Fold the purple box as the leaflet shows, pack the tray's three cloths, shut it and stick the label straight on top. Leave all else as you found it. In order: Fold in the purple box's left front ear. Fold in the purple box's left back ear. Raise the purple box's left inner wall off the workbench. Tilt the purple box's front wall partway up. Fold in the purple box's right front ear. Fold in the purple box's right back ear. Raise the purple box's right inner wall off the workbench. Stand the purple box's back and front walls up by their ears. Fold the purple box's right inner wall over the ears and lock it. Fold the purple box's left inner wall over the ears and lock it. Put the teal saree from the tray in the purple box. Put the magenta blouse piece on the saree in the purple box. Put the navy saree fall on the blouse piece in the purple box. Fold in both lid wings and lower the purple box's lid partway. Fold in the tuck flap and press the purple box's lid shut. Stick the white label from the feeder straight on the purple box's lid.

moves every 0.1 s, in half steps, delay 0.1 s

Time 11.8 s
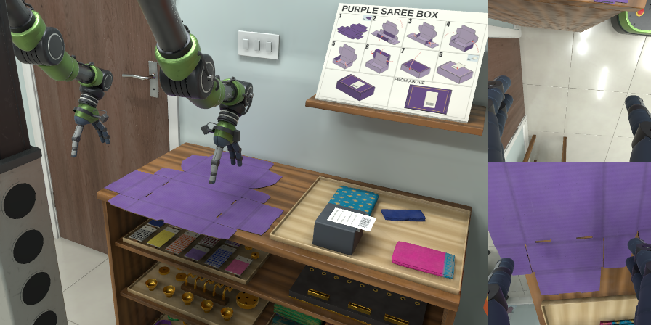C524 R488649565500600500546500589126t500425646i512574647m488574647e468563505 L369656622500600500454500411126t500575645i512426647m488426647e363559562

hold
hold
R503502497 L503498497
R498512498e503508507 L498510498e503508507
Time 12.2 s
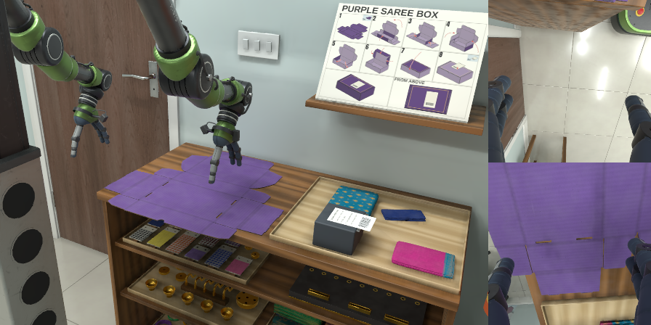C524 R488649565500600500546500589126t500425646i512574647m488574647e468563505 L369655622500600500454500411126t500575645i512426647m488426647e363559562

R498528500e503526507 L498528498e501526506
R498548498e503542507 L498548498e502538509
R498562498e504546511 L498562498e504540517
R500564498e504548511 L500564498e504540519
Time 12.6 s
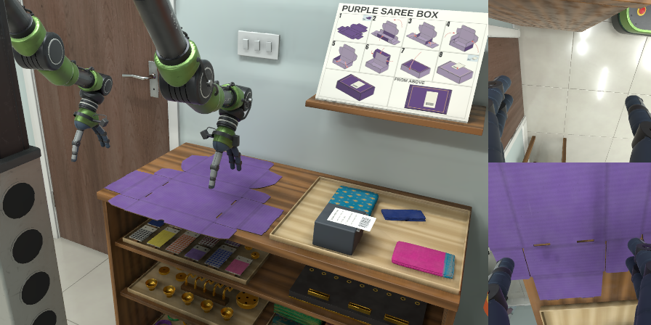C524 R488654565500600500546500589126t500425646i512574647m488574647e468566505 L369661622500600500454500411126t500575645i512426647m488426647e363562563

R500560498e504550509 L500560498e503546513
R500554498e503554505 L501554496e503552507
R501546496e500556500 L501544496e499562494
Re500546498 L499528496e500552492
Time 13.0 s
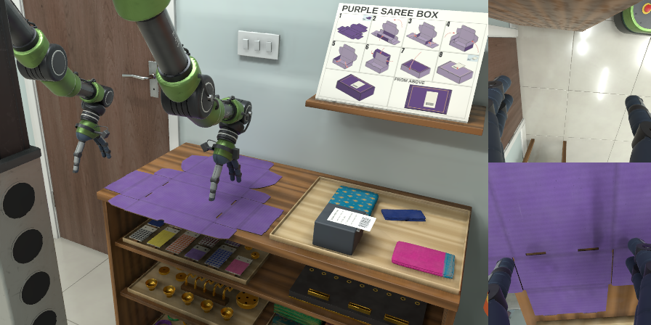C524 R488664565500600500546500589126t500425646i512574647m488574647e468575506 L369671622500600500454500411126t500575645i512426647m488426647e363570564

hold
hold
R498502498
hold
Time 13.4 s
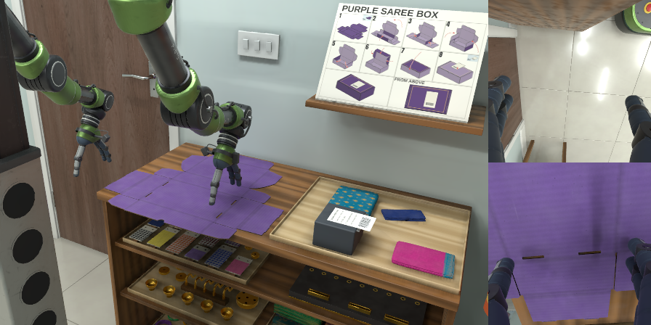C524 R488667565500600500546500589126t500425646i512574647m488574647e468581504 L369674622500600500454500411126t500575645i512426647m488426647e363577562

hold
hold
R478504505498506491500t500506500i500494500m500494500 L507500489498506489500t500493500i500507500m500507500
R454508512496512483500t500512500i500488500m500488500 L513502480494512480500t500488500i500512500m500512500
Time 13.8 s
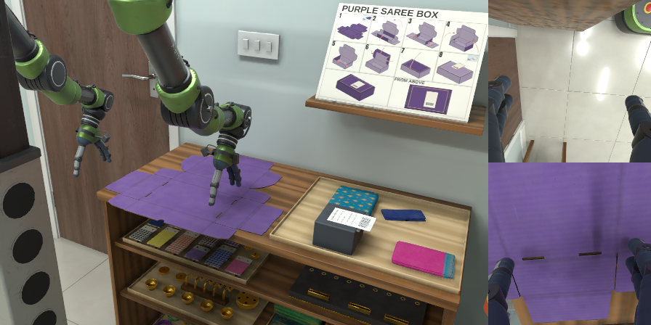C524 R488667565500600500546500589126t500425646i512574647m488574647e468581505 L369674622500600500454500411126t500575645i512426647m488426647e363577563

R432512517495516476500 L517504471492518472500t500488500i500512500m500512500
R425512515494516472500t500511499i500490499m500490499 L519504470493520470500t500489500i500511500m500511500
R422508511496518472500t500511500i500489500m500489500 L518504465493522468500t500489500i500511500m500511500
R421504506496518472500t500511500i500489500m500489500 L521502462495522466500t500489500i500511500m500511500
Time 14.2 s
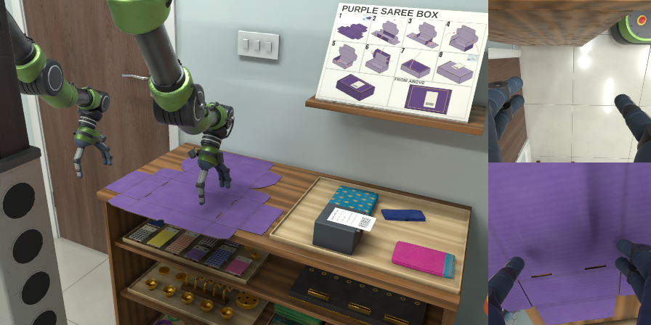C524 R478669568513599496553497585103t500439646i512560647m488560647e463580507 L372675618514599495446504416103t500561646i512441647m488441647e361580560

R420500500498516473500t500512500i500488500m500488500 L520500459497522467500t500489500i500511500m500511500
R421496494500516473500t500511500i500489500m500489500 L521500454499522467500t500489500i500511500m500511500
R423492488502514474500t500511500i500489500m500489500 L520500449501522467500t500489500i500511500m500511500
R424490483503514476500t500512500i500488500m500488500 L518500447505522468500t500489500i500511500m500511500
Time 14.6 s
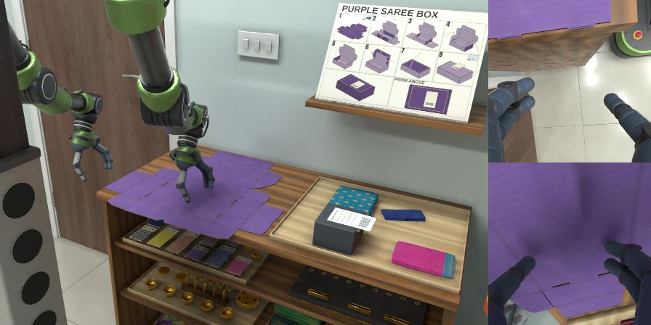C524 R466669569528596493560489579076t500453646i512546647m488546647e455581507 L375675612531594490437513423077t500548646i512454647m488454647e358584553

R425486477505512477500t500512500i500488500m500488500 L517500442507522469500t500489500i500512500m500512500
R427484469509510478500t500512500i500488500m500488500 L516500440509522469500t500489500i500511500m500511500
R431482462511506480500t500512500i500488500m500488500 L516500438511522470500t500493499i500506499m500506499
R436484457513504480500t500512500i500488500m500488500 L514500438513522470500t500497500i500503500m500503500
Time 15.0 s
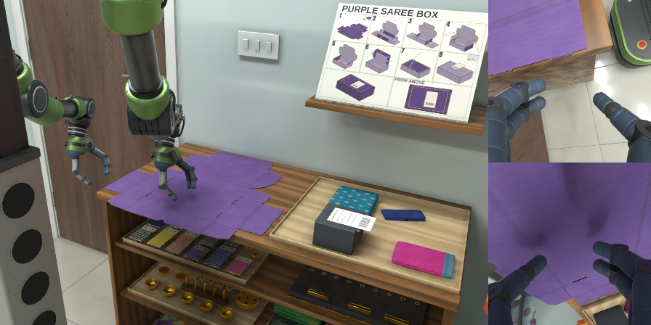C524 R454667566540591493563478575050t500466646i512533647m488533647e448585501 L378675603546588489432527432051t500535646i512466647m488466647e356590542

R440484449516502483500t500504499i500497499m500497499 L514500438515522473500t500493498i500505499m500505499
R445488444520500484500t500513496i500490497m500490497 L514500438516524473500t500485496i500512498m500512498
R449494437524496485500t500503499i500498499m500498499 L516500440516524475500t500496500i500503500m500503500
R454502434528492486500t500512497i500491498m500491498 L516500440516526475500t500504502i500498501m500498501
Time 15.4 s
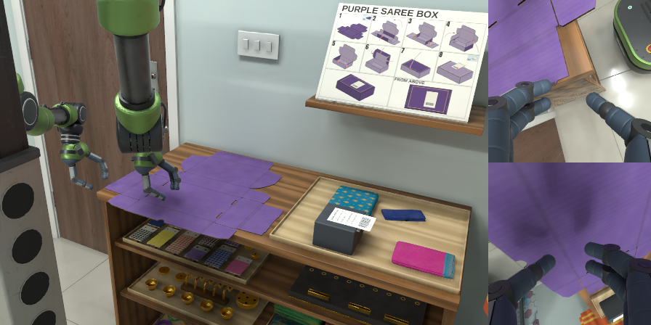C524 R444665558549587501560465572028t500478644i512523645m488523645e444591489 L381675594558581489429542443034t500525643i512474646m488474646e354594530

R460512431532488485500t500497502i500500502m500500502 L515500442516526477500t500508502
R467520431535484483500t500504499i500497500m500497500 L516500446518528477500
R476528435537480482500t500495502i500502501m500502501 L518500451517528479500t500502500
R485532441539478482500 L519502455517530479500
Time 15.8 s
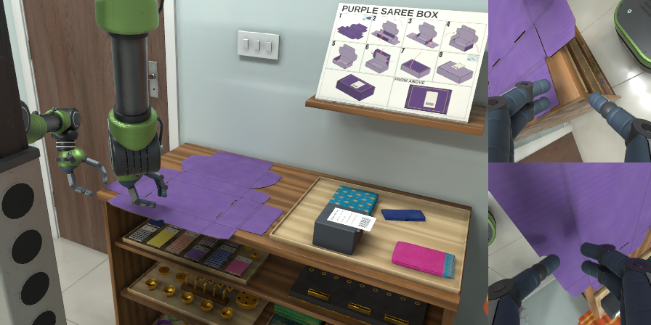C524 R438667548556581519552448568022t500481644i512520646m488520646e444596472 L383675585566574486428556458044t500531645i512470647m488470647e353597519

R496532448541478483500i500502501m500502501 L520502459517530481500
R503530451541478483500 L521502462517530481500
R510528457541478483500 L522500466519530482500
R515526460541478483500t500499500 L521500470519528482500
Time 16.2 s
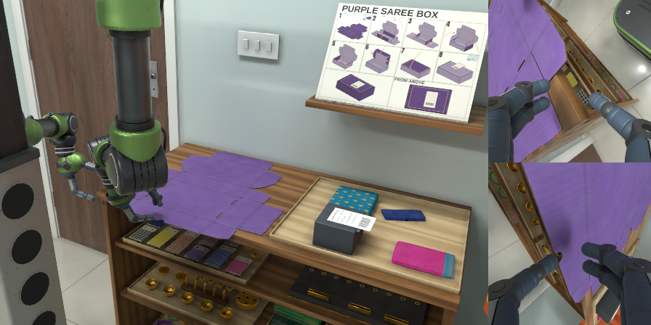C524 R437672540560566545536427558027t500478645i512522647m488522647e450598453 L387676578571567480430568478045t500531646i512470647m488470647e352597511

R522524466542476485500 L522500474521528480500
R526522467542476487500 L524500477523528481500
R530522468541474491500 L525498479523526481500
R532522468541472493500 L525498481525524481500
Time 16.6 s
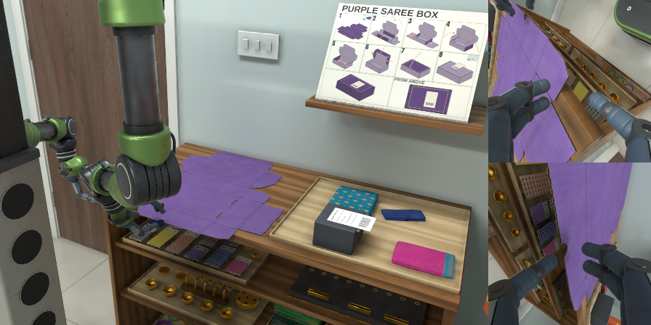C524 R440675536559550563524414546028t500477645i512522647m488522647e456597445 L390676574575562477435576495045t500531646i512470647m488470647e352598508

R534526467540468497500 L524496483527524482500
R530526466535468498500 L522496485526522483500
R521520472525474500500 L517496489519516488500
hold
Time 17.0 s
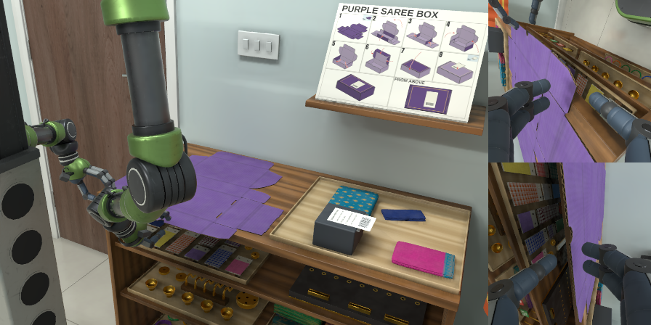C524 R445679532548534581515406530028t500477645i512522647m488522647e463595436 L394675572577558475443581514045t500531646i512470647m488470647e351598504

hold
hold
R500500498
hold
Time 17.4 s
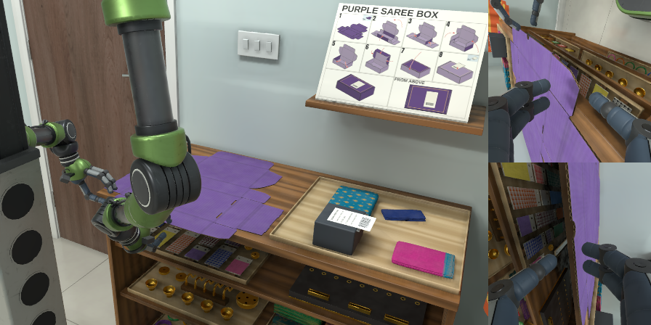C524 R446680530544530584514405527028t500477645i512522647m488522647e466594433 L395675571578557475445582518045t500531646i512470647m488470647e351598502

hold
hold
R498498498 L498498498
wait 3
R509500516t500504500i500496500m500496500 L519500490
R519500535t500503499i500497499m500497499 L539502480
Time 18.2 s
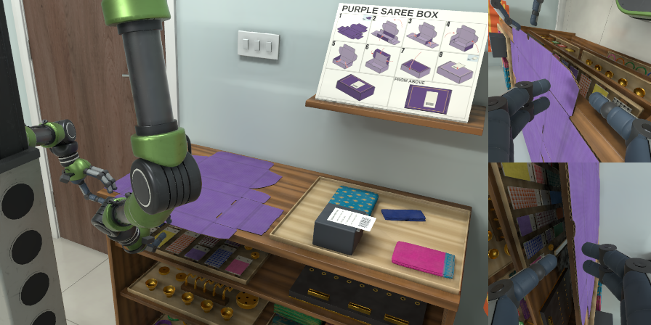C524 R446679530544531584514405527028t500477645i512522647m488522647e466594433 L395675571578557475445582518045t500531646i512470647m488470647e351598502

R527500551t500512496i500490497m500490497 L556504472
R527500551t500504500i500495500m500495500 L556504472
R520500539 L542504479
R512500521t500500503i500498502m500498502 L524496487
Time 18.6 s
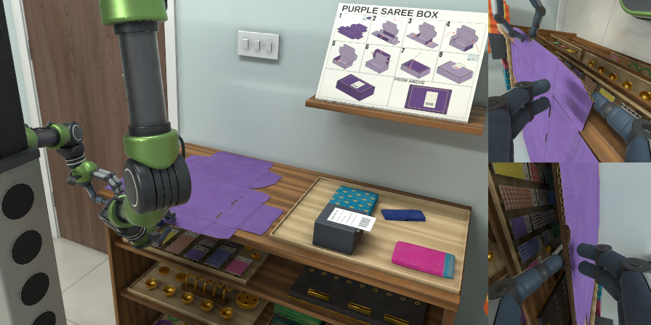C524 R449680537544531584514405527013t500485643i512515645m488515645e461595434 L402676568578558475445582518045t500531646i512470647m488470647e351598500

Rt500502501i500496500m500496500 L514466493
R502498502t500504500i500495500m500495500 L516434491
Rt500505500i500495500m500495500 L530416484
Rt500505500i500495500m500495500 L549414476
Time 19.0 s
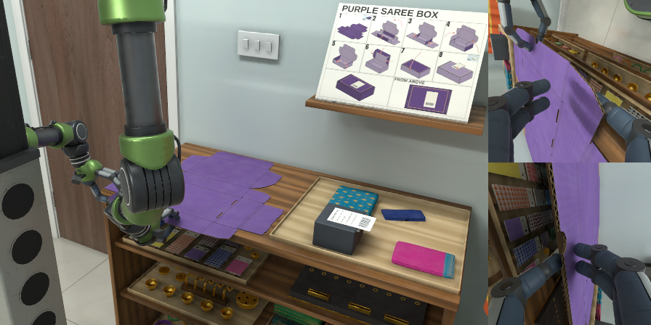C524 R451680539544531584514405527010t500485645i512513647m488513647e459595435 L406672566578558475445582518045t500532646i512470647m488470647e350597498

Rt500505500i500500499m500499500 L568432464
Rt500505500i500501500m500501500 L582454457
Rt500505500 L587484452
Rt500508496i500491497m500491497 L587512452t500498500
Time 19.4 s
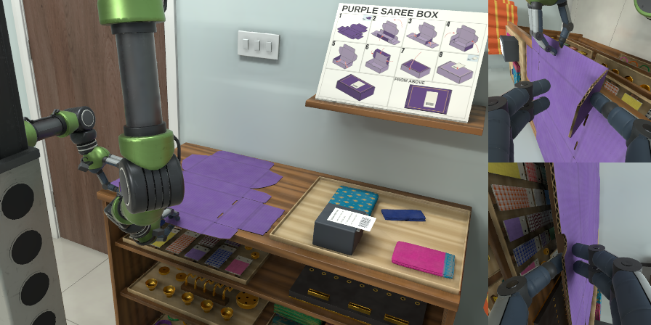C524 R451680539544530584514405527003t500491646i512511647m488511647e459595435 L415660562578558475445581518046t500533646i512470647m488470647e347597495

Rt500516490i500482493m500482492 L577536458
Rt500523484i500476488m500476488 L563548467
Ri500480490m500479489 L540540478
Rm500480490 L517520489
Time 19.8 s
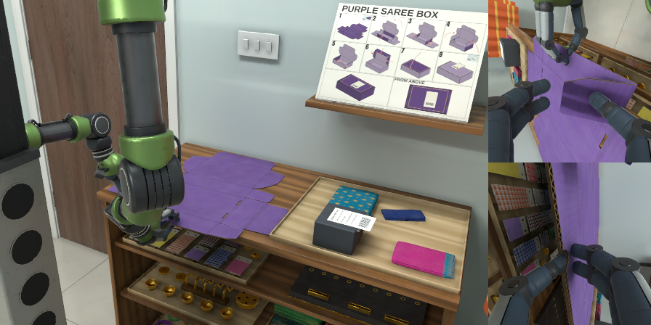C524 R451680540544530584514405527000t500493644i512508646m488508646e459595435 L428664555578558475445582518045t500531646i512470647m488470647e346597497

Rt500523486 L487484503
L461456518
L438444529t500500499
L426448536
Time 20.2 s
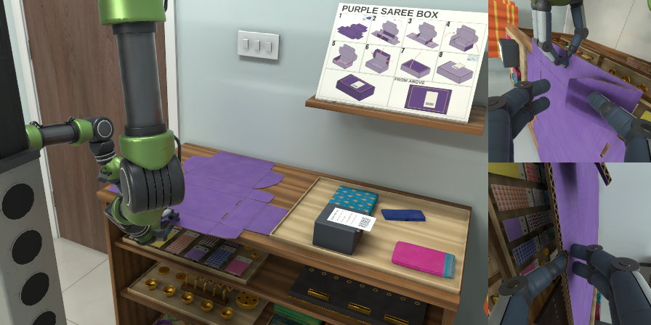C524 R451680540544530584514405527000t500493644i512508646m488508646e459595435 L428664555578557475445582518044t500530646i512470647m488470647e346597497

L417468540t500501500
L417484540
L436496530
hold
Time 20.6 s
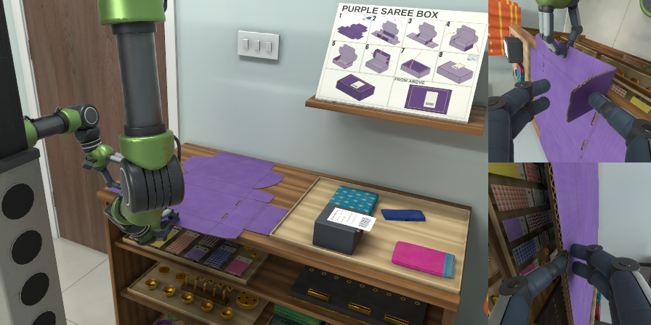C524 R451680540544530584514405527000t500493644i512508646m488508646e459595435 L416658561578557475446582517044t500531645i512470647m488470647e347597494

hold
L496500501
hold
hold
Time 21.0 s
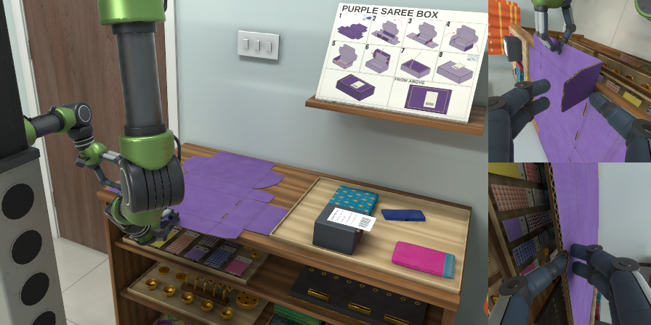C524 R451680540544530584514405527000t500493644i512508646m488508646e459595435 L411658563578557475446582518045t500532646i512470647m488470647e348597494

hold
L492468533
R498496498500500502500 L488438569
R496470491499500504500 L486420604
R491440484503502507500 L493426621
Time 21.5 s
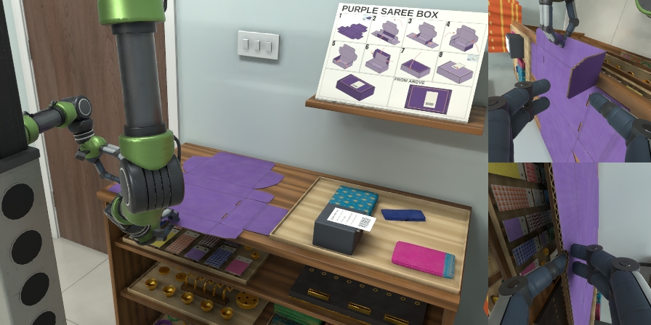C524 R451679539544530584514405527000t500493644i512508646m488508646e459595435 L410652570578557475445582518045t500532646i512470647m488470647e349597497

R480420473502504509500 L507452631500500500500
R468416462504504509500 L520480638
R454422450504506509500 L531504641
R450432448505506507500 L536520640
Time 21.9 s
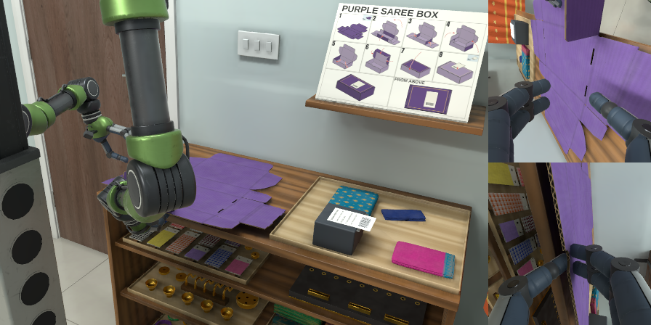C524 R447668535544531584519405525000t500494644i512508646m488508646e464593429 L412646591578557475446582517045t500532646i512470647m488470647e354597515

R460452460 L534544627
L530570610
L522600573
L518618539
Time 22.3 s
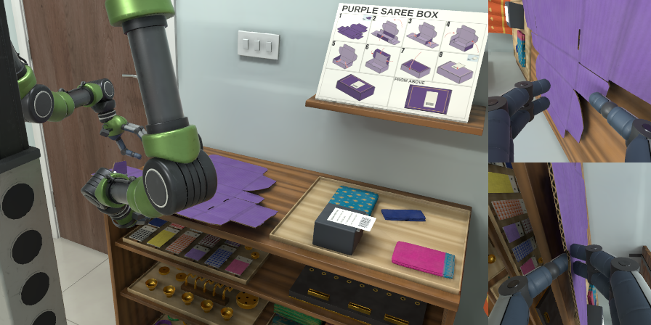C524 R442660530546531583522405524000t500494644i512508646m488509646e473591429 L417653611578557474446582517045t500532646i512470647m488470647e360591538

L525604506
Rt500521488i500481491 L538572486
L551540475
R498506498 L556518470
